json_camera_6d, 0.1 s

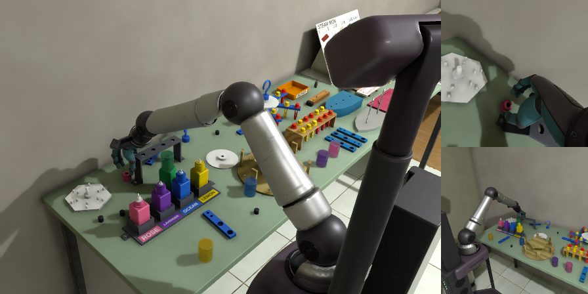R -306 66 1359, -5 83 55, -74 -41 54, 41, tips 15 19 124, 24 75 126, 6 75 125, -10 40 66, -21 39 59. Base. Camera 880, 5 -83 -56
{"arm": {"position": [-0.306, 0.066, 1.359], "rotation": [-0.675, 0.381, -0.632, -0.736, -0.406, 0.541], "gripper": 0.041, "thumb": [0.015, 0.019, 0.124], "index": [0.024, 0.075, 0.126], "middle": [0.006, 0.075, 0.125], "ring": [-0.010, 0.040, 0.066], "little": [-0.021, 0.039, 0.059]}, "base": [0.000, 0.000, 0.000]}

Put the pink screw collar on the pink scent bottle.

{"arm": {"position": [-0.306, 0.069, 1.362], "rotation": [-0.675, 0.380, -0.632, -0.736, -0.408, 0.540], "gripper": 0.041, "thumb": [0.015, 0.018, 0.124], "index": [0.024, 0.076, 0.125], "middle": [0.006, 0.076, 0.125], "ring": [-0.010, 0.041, 0.065], "little": [-0.021, 0.040, 0.059]}, "base": [0.000, 0.000, 0.000]}
